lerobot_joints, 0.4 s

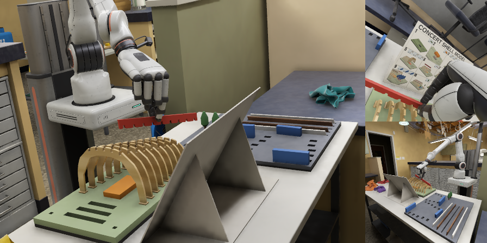R joints 24 5 122 25 16 -49, 594 -196 198, 6 -10 -99, 99 -13 7, 0, tips 21 56 177, 23 78 178, 9 64 89, -14 61 79, -31 60 72. Torso joints 484. Base. Camera 1503 -1082 575, -64 70 -31, 76 65 -10
{"j1.pos": 24.4, "j2.pos": 4.8, "j3.pos": 121.8, "j4.pos": 25.4, "j5.pos": 16.4, "j6.pos": -48.6, "grip.pos": 0, "thumb_x.pos": 21.5, "thumb_y.pos": 56.2, "thumb_z.pos": 176.7, "index_x.pos": 22.9, "index_y.pos": 78.4, "index_z.pos": 178.0, "middle_x.pos": 9.4, "middle_y.pos": 64.2, "middle_z.pos": 88.8, "ring_x.pos": -14.1, "ring_y.pos": 60.6, "ring_z.pos": 79.2, "little_x.pos": -31.3, "little_y.pos": 59.7, "little_z.pos": 71.8, "t1.pos": 483.7, "forward.pos": 0.0, "left.pos": 0.0, "turn_left.pos": 0.0}

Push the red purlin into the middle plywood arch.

{"j1.pos": 34.5, "j2.pos": 8.7, "j3.pos": 117.9, "j4.pos": 45.8, "j5.pos": 27.0, "j6.pos": -88.6, "grip.pos": 0, "thumb_x.pos": 22.6, "thumb_y.pos": 66.2, "thumb_z.pos": 173.7, "index_x.pos": 25.1, "index_y.pos": 69.1, "index_z.pos": 174.6, "middle_x.pos": 9.3, "middle_y.pos": 64.1, "middle_z.pos": 88.5, "ring_x.pos": -14.3, "ring_y.pos": 60.9, "ring_z.pos": 78.8, "little_x.pos": -30.7, "little_y.pos": 59.6, "little_z.pos": 71.8, "t1.pos": 483.6, "forward.pos": -0.1, "left.pos": 0.0, "turn_left.pos": 0.0}
